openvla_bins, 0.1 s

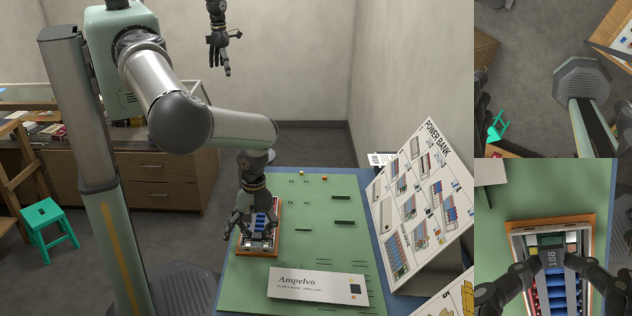R 53 199 1000, 7 86 50, -98 -3 18, 21, tips 0 -21 144, 23 78 145, 0 18 146, -23 78 145. L -59 -362 1498, 7 86 50, 34 45 -83, 126, tips 0 76 145, 23 -74 147, 0 -74 147, -23 -74 147. Base. Camera 735, -7 -86 -50

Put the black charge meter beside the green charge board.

128 130 129 123 129 131 12 128 128 128 128 128 128 128 128 128 128 128 128 128 128 128 128 128 128 255 128 128 128 128 128 128 128 128 128 128 128 128 128 128 128
